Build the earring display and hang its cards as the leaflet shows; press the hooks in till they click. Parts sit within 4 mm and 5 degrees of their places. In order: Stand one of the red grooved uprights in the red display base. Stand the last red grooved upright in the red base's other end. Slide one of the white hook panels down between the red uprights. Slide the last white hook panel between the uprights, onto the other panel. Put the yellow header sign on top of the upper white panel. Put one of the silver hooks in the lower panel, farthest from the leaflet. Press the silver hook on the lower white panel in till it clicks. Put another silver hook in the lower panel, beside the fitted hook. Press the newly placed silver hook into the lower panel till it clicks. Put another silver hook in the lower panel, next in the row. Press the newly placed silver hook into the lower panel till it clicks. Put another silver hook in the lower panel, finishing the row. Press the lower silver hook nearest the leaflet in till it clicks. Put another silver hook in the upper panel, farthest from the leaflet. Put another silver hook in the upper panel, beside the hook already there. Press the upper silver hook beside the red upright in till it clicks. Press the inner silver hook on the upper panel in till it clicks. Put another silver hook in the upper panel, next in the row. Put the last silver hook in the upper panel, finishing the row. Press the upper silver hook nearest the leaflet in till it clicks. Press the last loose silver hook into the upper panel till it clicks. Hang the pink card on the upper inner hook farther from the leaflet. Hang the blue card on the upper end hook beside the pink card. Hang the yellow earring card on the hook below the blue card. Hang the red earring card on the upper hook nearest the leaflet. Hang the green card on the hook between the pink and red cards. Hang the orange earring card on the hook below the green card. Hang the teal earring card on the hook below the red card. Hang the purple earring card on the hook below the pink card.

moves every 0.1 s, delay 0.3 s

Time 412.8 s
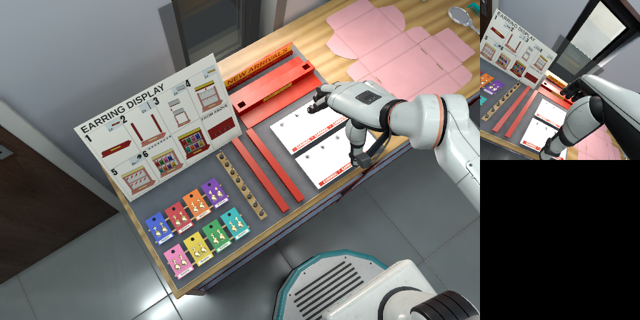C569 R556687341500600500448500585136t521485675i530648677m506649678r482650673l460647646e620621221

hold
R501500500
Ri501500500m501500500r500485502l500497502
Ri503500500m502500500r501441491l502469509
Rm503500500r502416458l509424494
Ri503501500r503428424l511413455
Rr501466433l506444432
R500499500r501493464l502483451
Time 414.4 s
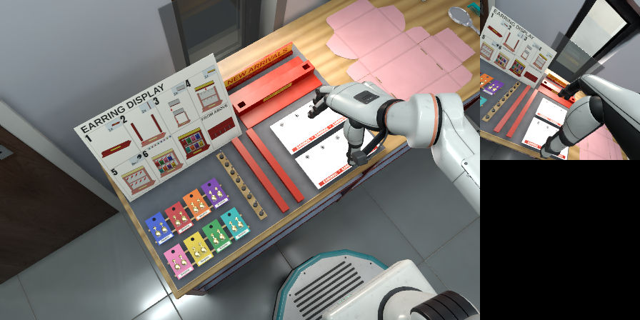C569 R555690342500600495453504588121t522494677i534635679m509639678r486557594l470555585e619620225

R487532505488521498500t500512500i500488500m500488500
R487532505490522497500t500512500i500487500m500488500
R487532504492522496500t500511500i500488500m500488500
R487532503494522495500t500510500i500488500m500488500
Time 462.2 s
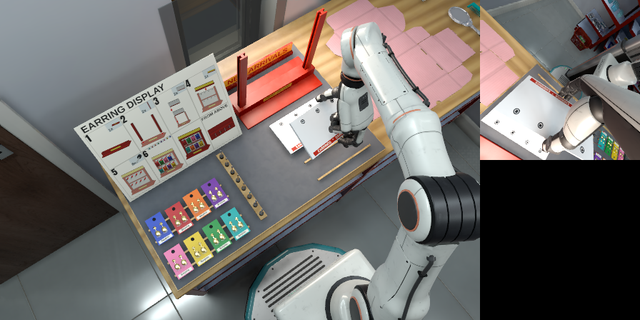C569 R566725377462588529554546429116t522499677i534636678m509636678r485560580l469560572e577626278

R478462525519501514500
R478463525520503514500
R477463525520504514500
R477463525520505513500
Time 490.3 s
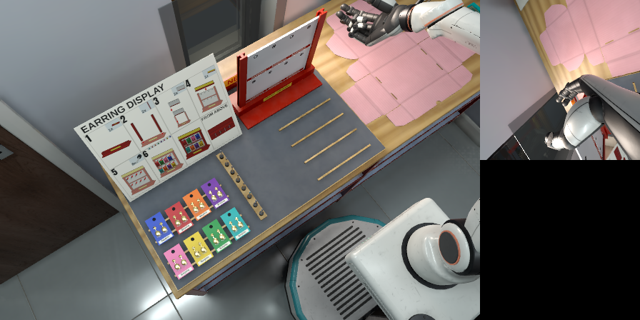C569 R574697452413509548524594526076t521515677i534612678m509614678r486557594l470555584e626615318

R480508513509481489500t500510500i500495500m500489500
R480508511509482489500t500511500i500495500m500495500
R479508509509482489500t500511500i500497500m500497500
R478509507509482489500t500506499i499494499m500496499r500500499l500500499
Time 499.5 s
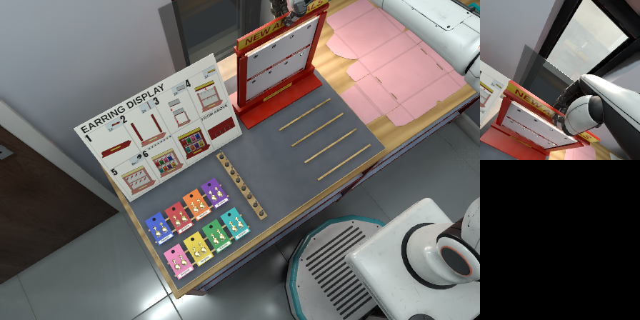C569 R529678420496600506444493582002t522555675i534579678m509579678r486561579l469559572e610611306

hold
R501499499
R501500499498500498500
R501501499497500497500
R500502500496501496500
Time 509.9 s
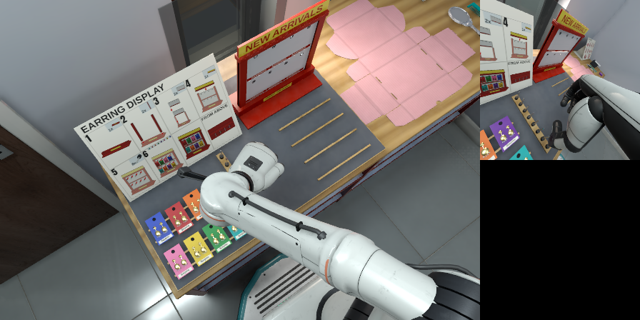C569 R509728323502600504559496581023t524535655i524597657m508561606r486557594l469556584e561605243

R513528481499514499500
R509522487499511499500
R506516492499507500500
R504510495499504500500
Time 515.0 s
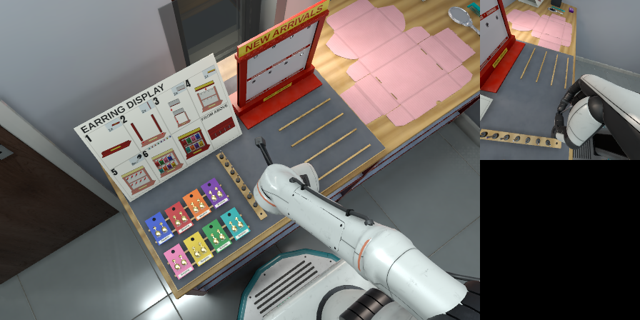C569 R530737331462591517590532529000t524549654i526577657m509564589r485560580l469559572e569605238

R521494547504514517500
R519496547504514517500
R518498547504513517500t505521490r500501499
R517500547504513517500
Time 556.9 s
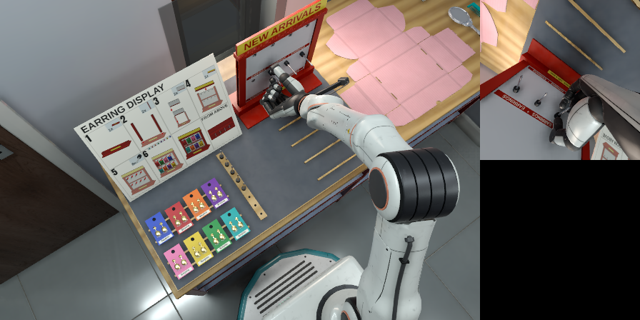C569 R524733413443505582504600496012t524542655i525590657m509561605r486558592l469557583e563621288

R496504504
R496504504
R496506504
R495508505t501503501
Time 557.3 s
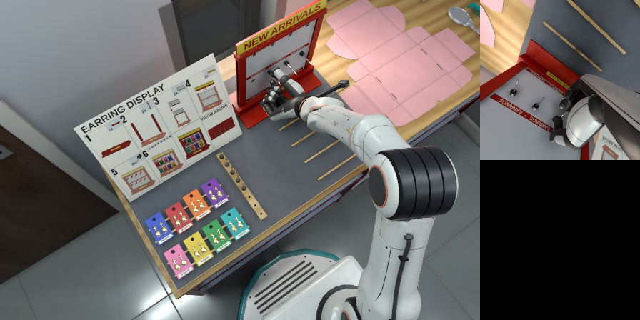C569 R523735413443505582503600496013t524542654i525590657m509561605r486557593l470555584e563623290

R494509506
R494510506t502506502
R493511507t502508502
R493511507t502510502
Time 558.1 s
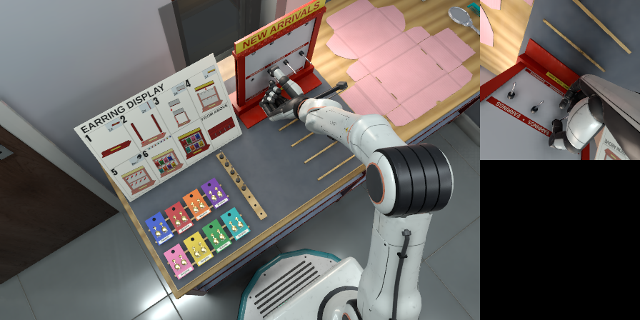C569 R523737414444503582502600497020t523535654i525590657m509561605r486557593l470555584e563625293

Rt503521499
Rt504522498
Rt504523497
Rt504524496
Rt504525495
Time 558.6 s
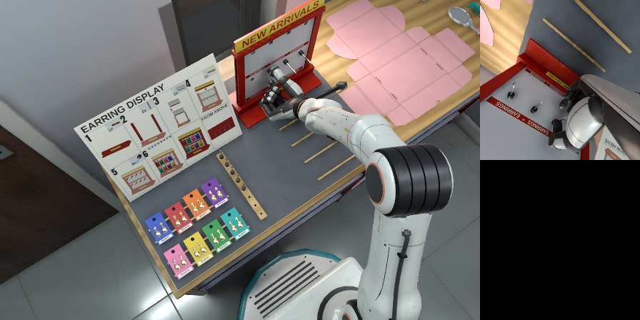C569 R523737414444503582502600498018t523536654i525590657m509561605r486557593l470555584e563625292

R493512506t503518498i499506500
R494511506
R495508504t503516499
R497504502
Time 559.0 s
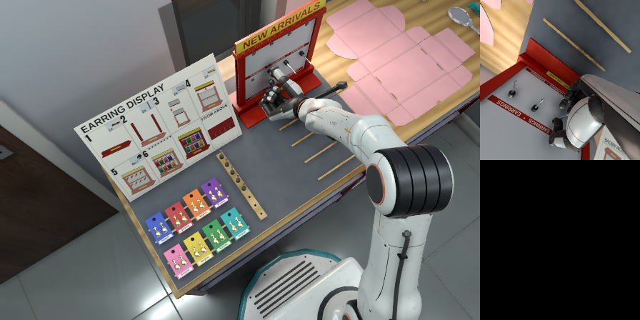C569 R523736414444503582502600498016t524539653i525591657m509561605r486557593l470555584e563625292

R499500500t503515500
R501497498t502512500
R502496495499499498500t502508500
R503495490499498496500t501504499
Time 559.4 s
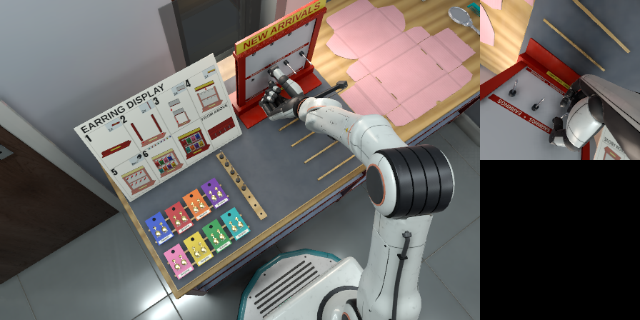C569 R523735414443504582502600497015t525542653i524596657m509562605r486557593l470555584e563623291

R503495484498495494500t500500499
R502495478498492490500t499497500
R501496475498491487500t499491501
R499497474497490486500t498489501
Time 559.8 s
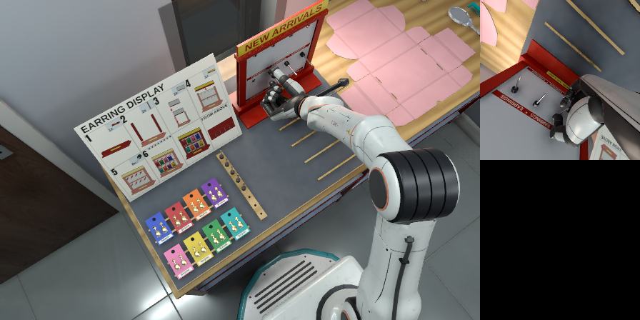C569 R524733411442508581507600495008t526550654i524596657m509562605r486557594l470555584e564620286

R497499476497490486500
R497499479498490487500t499495500
R496500480498491488500
R496499480498492488500t500499500
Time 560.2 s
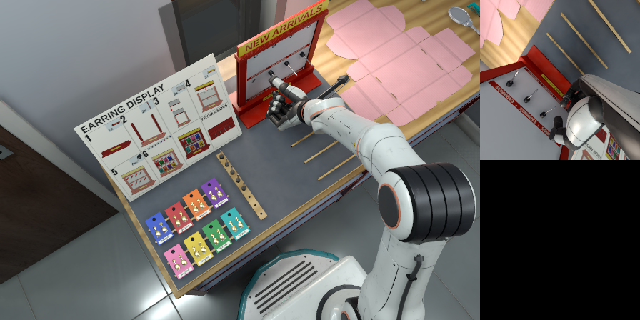C569 R523733400434523572527596494017t524540655i524596657m509562605r486557594l470555584e564615278

R496499480498492488500
R495500480497491488500
R494500479497491488500
R494500478497491487500
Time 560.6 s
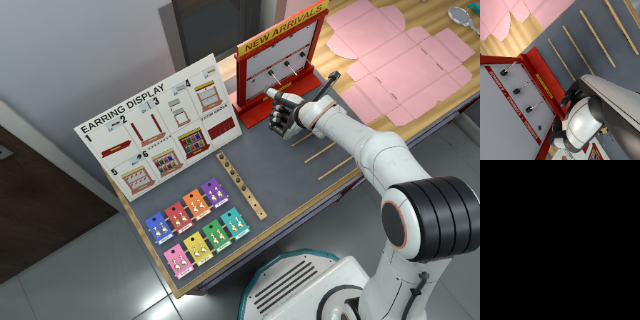C569 R522734391431537562544589496021t524537655i524596657m509562605r486557594l470555584e563612272

R493500475497489485500
R492501473497488483500
R490501471497487482500
R489501469496487481500
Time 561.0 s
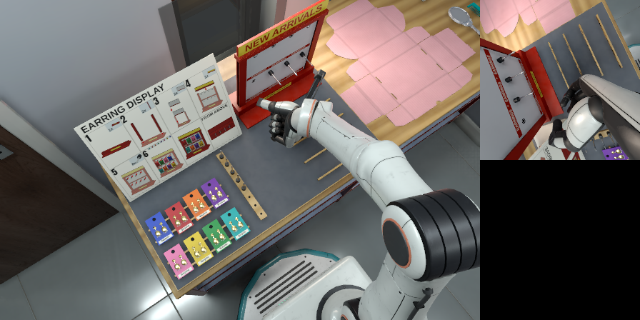C569 R519735381432553550561579500021t524537655i524596657m509562605r486557594l470555584e561610267

R489502468496486480500
R488503467496486480500
R487503467496486479500
R487504467496485480500
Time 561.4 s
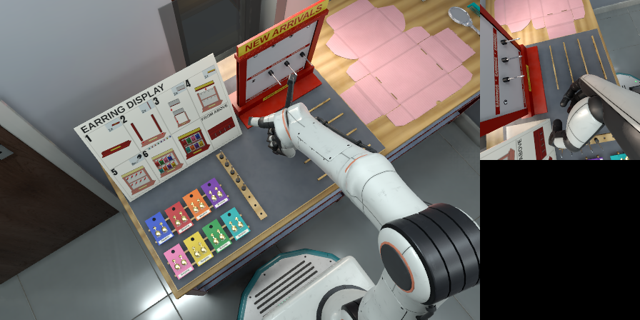C569 R516737367441573534579560510021t524537655i524596657m509562605r486557594l470555584e559609261

R486505467496485480500
R486506467496486480500
R486507468496486480500
R487508469496486480500
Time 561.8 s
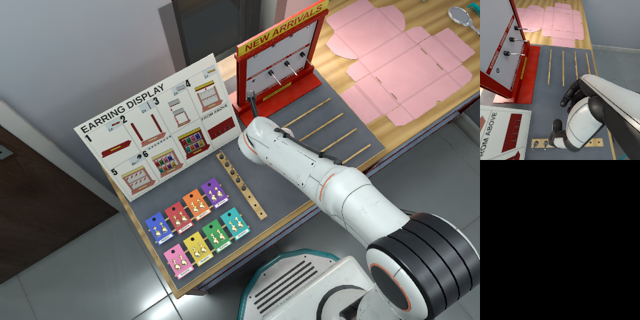C569 R511740352460590519590534527021t524537655i524596657m509562605r486557594l470555584e554609259

R488509471496487482500
R490510476497489485500
R493510482497491488500
R495509487497493491500
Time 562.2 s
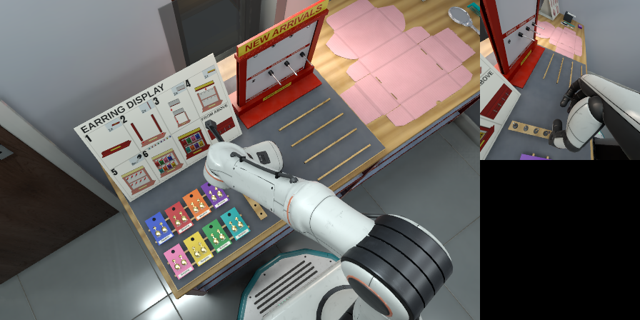C569 R507743338486599509589508544021t524537655i524596657m509562605r486557594l470555584e545611259

R497507492498495495500
R499505495499497497500
R500503498
hold
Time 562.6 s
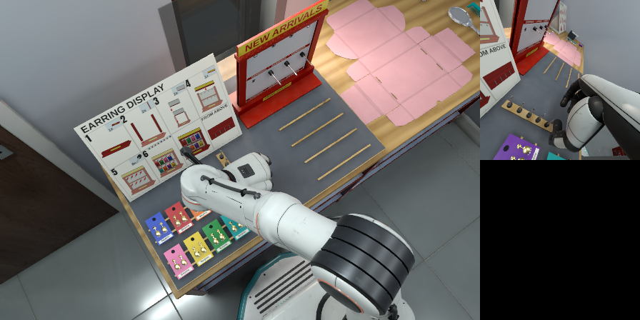C569 R505748330503600504583495555021t524537655i524596657m509562605r486557594l470555584e538614260

R501499500500500500500
hold
hold
hold
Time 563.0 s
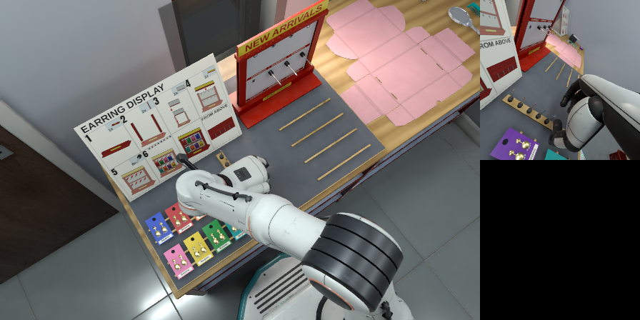C569 R504749330505600504582494556021t524537655i524596657m509562605r486557594l470555584e537615261

hold
hold
R502500500
hold
R502500500
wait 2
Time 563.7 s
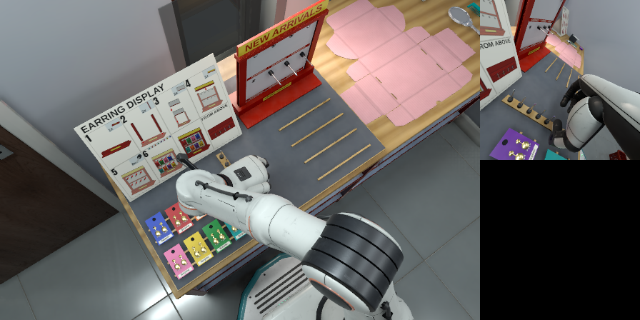C569 R505749330505600504582494556021t524537655i524596657m509562605r486557594l470555584e537615261

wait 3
R501505500t501506500i501494500
R501511500
R501519500t500505500
R501525500i501494500
R501528500i500494500
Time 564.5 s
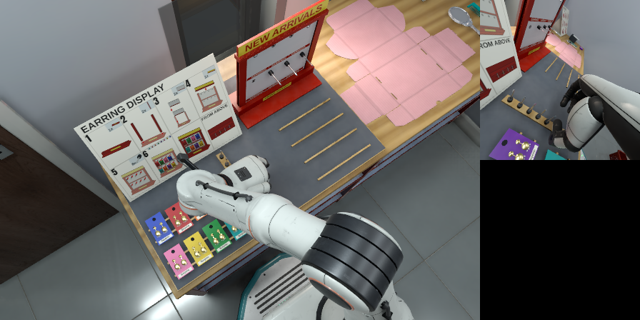C569 R505751330505600504582494556017t524540655i524594657m509562605r486557594l470555584e535616262

R501525499t500501500i500494500
R502519499t500503500i500494500
R501512499t500504500i501494500
R501505500t500504500i501494500
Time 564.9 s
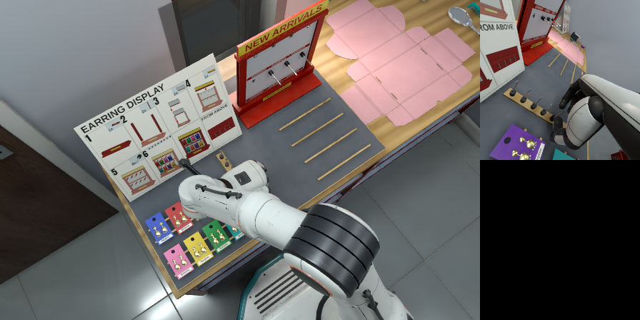C569 R505762330505600504582494556010t524543655i525587657m509562605r486557594l470555584e529621266

Rt500504500i501494500
R501499500t500504500i501494500
Rt500503498i500496497
Rt502510495i502490493m500500496r500500497l500501497
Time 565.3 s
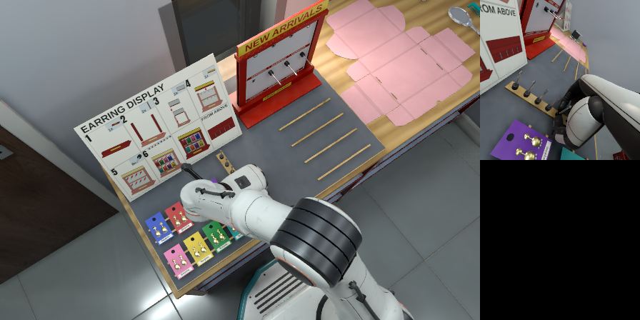C569 R505767330505600504582494556002t524547655i526580657m509561605r486557594l470555584e527622268

Rt502518490i503483488m500499495r500500496l501500496
Rt503520490i504482488r500500496l501501496
Rt502520491i502481489m500500495r500500496l501501496
Rt504520491m500500495r500500496
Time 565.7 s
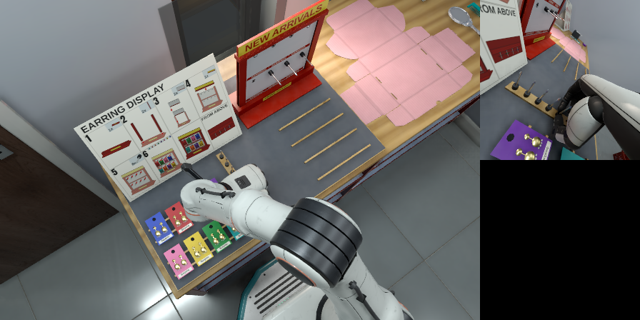C569 R505767330505600504582494556000t525548654i527578656m509562603r486557592l470556583e527622268

Rr500501496l501501497
Rm500500496r500501496l500501497
R501498500m500500496r500501496l500501497
R502495500500500501500
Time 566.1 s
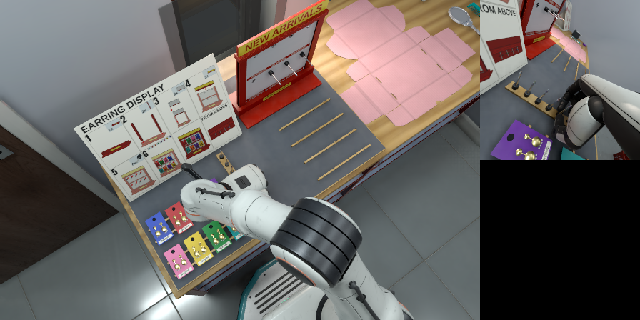C569 R505767330505600504582494556000t523549654i528577657m509561597r486557587l470557578e527622268

R506490502500502503500m500501497r500501496l500501497
R512486505501505506500
R519483510502508512500t505520490m500502498r499502498l500501498
R525481514503511516500
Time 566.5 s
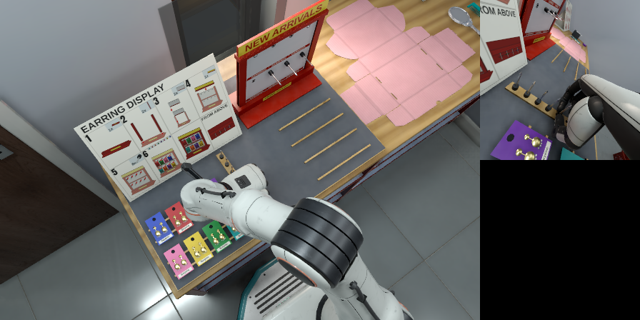C569 R505765330504600504583495556000t523549654i528577657m509561593r486558583l470558575e529621267

R528481518504513518500m500502498r499502499
R528482520504514519500
R526483522504514519500
R524484524504514519500
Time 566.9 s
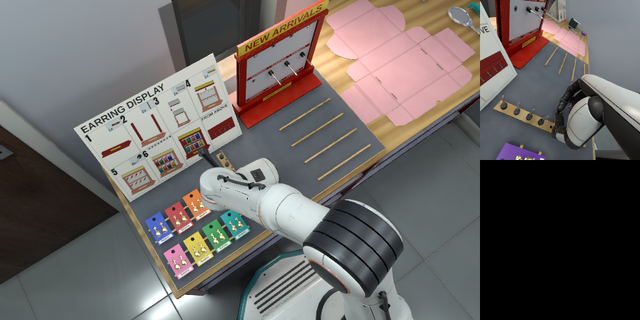C569 R512758336485599508589510544000t524549654i528577657m509563590r486560580l469559573e544613263

R520485525503514519500
R518485526503514519500
R515485529504514519500
R512486529504514518500
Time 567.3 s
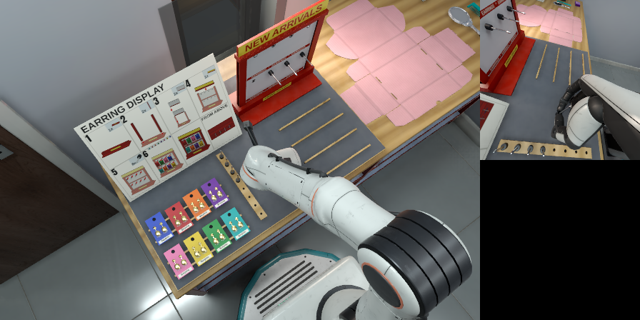C569 R522751346459589519590535526000t524549654i528577657m509564589r485561580l469559573e557609259

R508487529504514518500
R505488528504513518500
R503490527504512517500
R500492525503511515500
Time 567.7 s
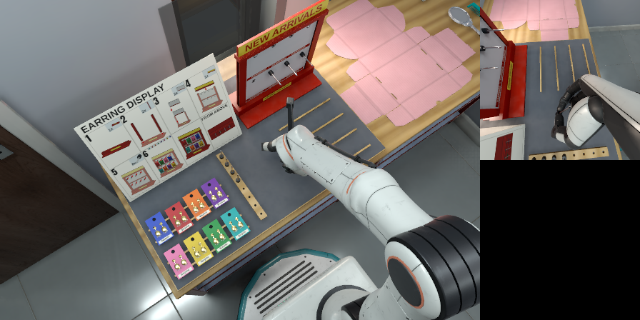C569 R526744360441573534580559510000t524549654i528577657m509564589r485561580l469559573e562608260

R498493522503510514500
R496494521503510514500
R494495519503509513500t505520490
R493496517502508512500
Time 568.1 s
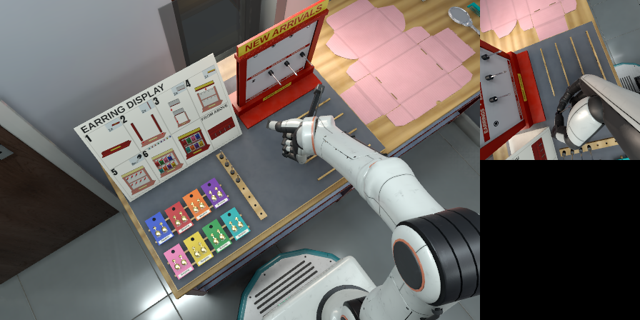C569 R526739373432556549564577501000t524549654i528577657m509564589r485561580l469559573e564609264

R492496516502508511500
R491496516502507511500
R490497515502507511500
R490498515502507512500
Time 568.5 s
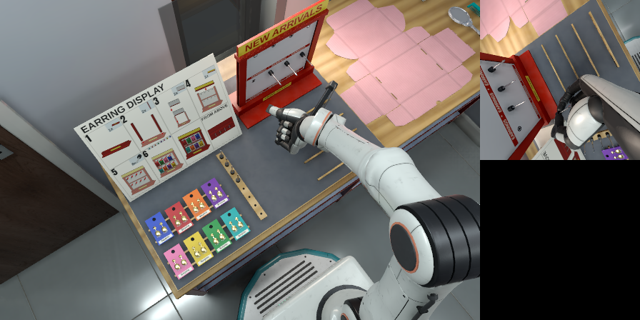C569 R524736383431540560548588496000t525549654i528577657m509564589r485561580l469559573e564611269

R488498514502507512500
R487498514502507511500
R486498514503507511500
R487498514503507511500
